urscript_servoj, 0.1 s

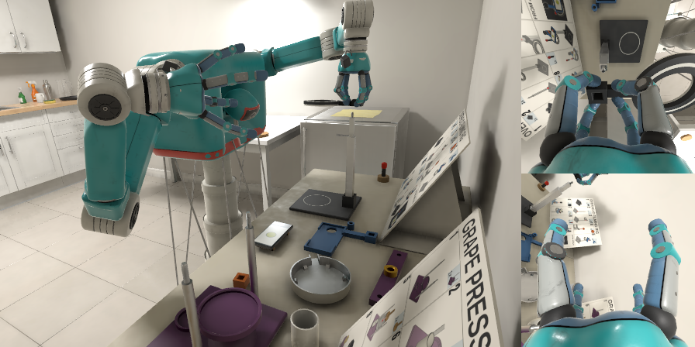R joints 2 38 56 125 -68 83 -138, 334 -419 390, 69 72 -7, 69 -63 36, 126, tips 0 -73 123, 72 0 123, 0 72 123, -72 0 123. L joints 99 23 -65 76 -82 100 -67, 454 -3 313, -2 -1 -100, -78 -62 2, 26, tips 0 16 120, 22 0 122, 0 -23 122, -17 0 121. Torso joints 454. Base. Camera 579 -917 441, -39 86 -34, 92 39 -6
servoj([0.0426, 0.6709, 0.9802, 2.1734, -1.1841, 1.4539, -2.4040]) # right
rq_move(0) # right
set_thumb([0.000, -0.073, 0.123]) # right
set_index([0.072, 0.000, 0.123]) # right
set_middle([0.000, 0.072, 0.123]) # right
set_ring([-0.072, 0.000, 0.123]) # right
servoj([1.7353, 0.4066, -1.1312, 1.3277, -1.4229, 1.7497, -1.1685]) # left
rq_move(203) # left
set_thumb([0.000, 0.016, 0.120]) # left
set_index([0.022, 0.000, 0.122]) # left
set_middle([0.000, -0.023, 0.122]) # left
set_ring([-0.017, 0.000, 0.121]) # left
set_torso([0.454])
set_base([0.000, 0.000, 0.0000])

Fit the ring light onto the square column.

servoj([0.0430, 0.6715, 0.9799, 2.1747, -1.1843, 1.4532, -2.4023]) # right
servoj([1.7571, 0.3595, -1.1349, 1.3146, -1.4173, 1.7474, -1.1278]) # left
rq_move(233) # left
set_thumb([0.000, -0.005, 0.106]) # left
set_index([-0.018, -0.003, 0.090]) # left
set_middle([0.001, 0.018, 0.087]) # left
set_ring([0.017, -0.002, 0.094]) # left
set_base([0.000, 0.000, -0.0001])
